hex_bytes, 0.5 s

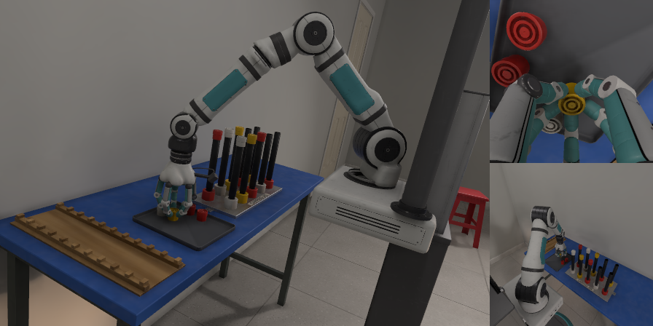R -134 436 962, 0 100 0, -84 0 -54, 25, tips 0 -20 145, 19 -7 146, 12 17 146, -12 17 145, -19 -6 146. Base. Camera 475, 4 26 96, 99 -17 0

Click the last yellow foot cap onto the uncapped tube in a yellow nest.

79F75E32C800800800EF18008008007EC8087EA7F47ED7E780B7F47ED80F8007EB800800800
